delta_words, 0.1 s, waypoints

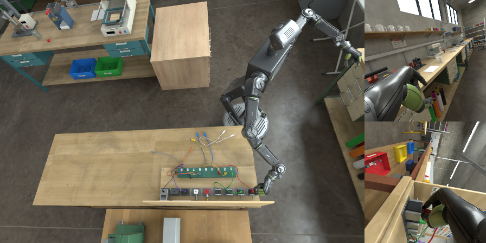R 269 1427 154, -88 46 -12, 3 -18 -98, 0, tips 11 41 123, 16 60 126, 7 45 63, -10 43 56, -22 42 51. L 1052 1262 976, 5 78 -62, -69 47 55, 20, tips 15 -22 124, 15 -71 126, 7 -43 74, -10 -40 66, -21 -39 60. Base. Camera 1492, -13 89 44, 99 15 0

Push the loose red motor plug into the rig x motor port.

R right 2 up 1 near 1 tipaway 0t500498500i500502500m500500500r500500500l500500500 L right 0 tipaway 0 open 1t500499500i500500500m500500499r500499499l500500500 B500500500
